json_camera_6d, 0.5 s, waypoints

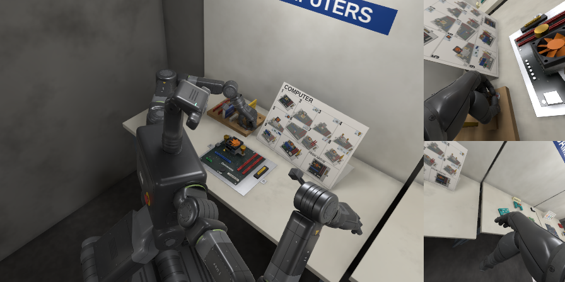R 311 235 880, -1 72 69, 93 -25 27, 96, tips 15 -12 123, 21 106 124, 4 106 125, -13 107 122, -28 104 102. L 173 -58 1639, 0 72 69, -89 -31 32, 0, tips 18 -38 106, 19 -56 108, 6 -43 74, -10 -40 66, -22 -39 60. Base. Camera 1110, 1 -72 -69
{"right": {"position": [0.311, 0.235, 0.880], "rotation": [-0.369, -0.645, 0.670, 0.930, -0.249, 0.272], "gripper": 0.096, "thumb": [0.015, -0.012, 0.123], "index": [0.021, 0.106, 0.124], "middle": [0.004, 0.106, 0.125], "ring": [-0.013, 0.107, 0.122], "little": [-0.028, 0.104, 0.102]}, "left": {"position": [0.173, -0.058, 1.639], "rotation": [-0.449, 0.618, -0.645, -0.893, -0.314, 0.322], "gripper": 0.000, "thumb": [0.018, -0.038, 0.106], "index": [0.019, -0.056, 0.108], "middle": [0.006, -0.043, 0.074], "ring": [-0.010, -0.040, 0.066], "little": [-0.022, -0.039, 0.060]}, "base": [0.000, 0.000, 0.000]}

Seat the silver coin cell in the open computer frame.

{"right": {"position": [0.311, 0.235, 0.880], "rotation": [-0.369, -0.646, 0.669, 0.930, -0.248, 0.273], "gripper": 0.096, "thumb": [0.015, -0.012, 0.123], "index": [0.021, 0.106, 0.124], "middle": [0.004, 0.106, 0.125], "ring": [-0.013, 0.107, 0.122], "little": [-0.028, 0.104, 0.102]}, "left": {"position": [0.134, -0.075, 1.588], "rotation": [-0.300, 0.659, -0.690, -0.954, -0.212, 0.211], "gripper": 0.019, "thumb": [0.017, -0.023, 0.107], "index": [0.016, -0.071, 0.108], "middle": [0.006, -0.043, 0.074], "ring": [-0.010, -0.039, 0.066], "little": [-0.021, -0.039, 0.060]}, "base": [0.000, 0.000, 0.000]}
